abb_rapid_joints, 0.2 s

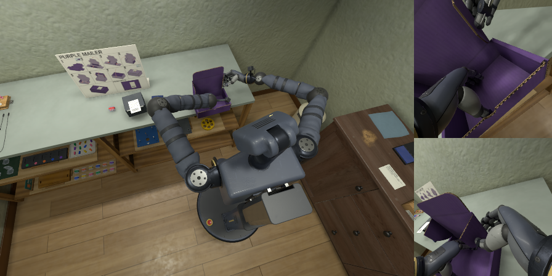R joints 88 47 -100 90 127 -14 32, 639 -77 933, -5 88 -47, 100 5 0, 26, tips 14 23 125, 21 64 126, 4 64 126, -12 64 122, -28 65 109. L joints 106 19 -123 101 56 -52 91, 571 26 816, 2 0 -100, -99 16 -2, 89, tips 15 5 124, 21 -99 126, 4 -99 125, -13 -99 122, -28 -99 105. Torso joints 582. Base. Camera -113 254 1810, 42 -14 -90, -27 -96 2
T_ROB_R: MoveAbsJ [88.3,47.0,-99.9,89.8,126.8,-14.3,31.8], vmax, fine, tool0;
T_ROB_R: g_MoveTo 26.1;
T_ROB_R: Set_thumb [13.7,22.6,124.9];
T_ROB_R: Set_index [20.8,64.0,125.7];
T_ROB_R: Set_middle [3.8,63.5,125.7];
T_ROB_R: Set_ring [-12.5,63.8,121.8];
T_ROB_R: Set_little [-27.6,65.2,109.2];
T_ROB_L: MoveAbsJ [105.8,18.8,-123.1,101.1,56.0,-52.5,91.4], vmax, fine, tool0;
T_ROB_L: g_MoveTo 89.1;
T_ROB_L: Set_thumb [14.8,5.3,124.2];
T_ROB_L: Set_index [21.4,-99.0,125.8];
T_ROB_L: Set_middle [4.1,-98.7,125.2];
T_ROB_L: Set_ring [-12.6,-99.3,121.8];
T_ROB_L: Set_little [-27.8,-99.5,104.9];
Set_torso [582.0];
Set_base [0.0,0.0,0.0];

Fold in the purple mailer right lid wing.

T_ROB_R: MoveAbsJ [89.5,45.2,-101.7,89.4,126.0,-12.9,34.0], vmax, fine, tool0;
T_ROB_R: g_MoveTo 15.0;
T_ROB_R: Set_thumb [14.8,33.4,124.6];
T_ROB_R: Set_index [20.8,62.3,125.1];
T_ROB_R: Set_middle [3.9,62.7,124.8];
T_ROB_R: Set_ring [-12.5,58.2,121.8];
T_ROB_R: Set_little [-27.5,60.6,109.2];
T_ROB_L: MoveAbsJ [105.1,18.7,-123.4,100.3,56.6,-51.8,90.7], vmax, fine, tool0;
T_ROB_L: g_MoveTo 92.0;
T_ROB_L: Set_thumb [15.2,5.5,124.5];
T_ROB_L: Set_index [21.3,-98.6,125.7];
T_ROB_L: Set_middle [4.1,-105.7,125.1];
T_ROB_L: Set_ring [-12.6,-98.8,121.7];
T_ROB_L: Set_little [-27.8,-99.7,105.0];
